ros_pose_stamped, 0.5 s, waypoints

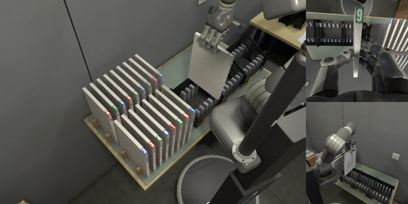R 385 27 512, -2 9 -100, -30 95 9, 10, tips 0 -18 175, 30 16 178, 0 15 178, -30 15 178. Base. Camera -269 612 1261, 53 -23 -82, -42 -91 -2
pose: {position: {x: 0.3853, y: 0.0272, z: 0.5116}, orientation: {x: 0.153, y: -0.987, z: -0.047, w: 0.005}}
gripper: {position: 0.0102}
thumb: {thumb_x: 0.0000, thumb_y: -0.0181, thumb_z: 0.1752}
index: {index_x: 0.0303, index_y: 0.0155, index_z: 0.1775}
middle: {middle_x: 0.0000, middle_y: 0.0153, middle_z: 0.1780}
ring: {ring_x: -0.0303, ring_y: 0.0152, ring_z: 0.1782}
base: {forward: 0.0000, left: 0.0000, turn_left: 0.000}

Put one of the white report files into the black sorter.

pose: {position: {x: 0.4518, y: -0.1658, z: 0.5060}, orientation: {x: 0.153, y: -0.987, z: -0.041, w: 0.005}}
gripper: {position: 0.0000}
thumb: {thumb_x: 0.0000, thumb_y: 0.0008, thumb_z: 0.1663}
index: {index_x: 0.0303, index_y: 0.0058, index_z: 0.1743}
middle: {middle_x: 0.0000, middle_y: 0.0042, middle_z: 0.1737}
ring: {ring_x: -0.0303, ring_y: 0.0041, ring_z: 0.1739}
